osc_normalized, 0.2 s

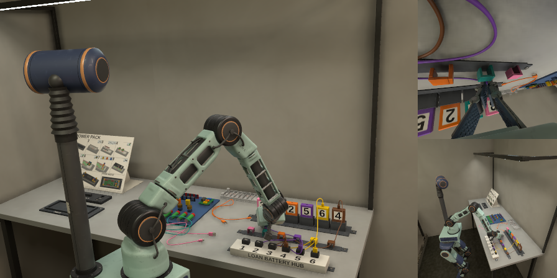R 641 -12 875, 58 53 -62, -67 74 0, 5. Base. Camera -644 -840 1644, 74 63 -26, 64 -77 -6

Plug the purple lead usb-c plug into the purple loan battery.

[0.000, 0.000, 0.000, 0.000, 0.000, 0.000, 1.00, 0.000, 0.000, 0.000]
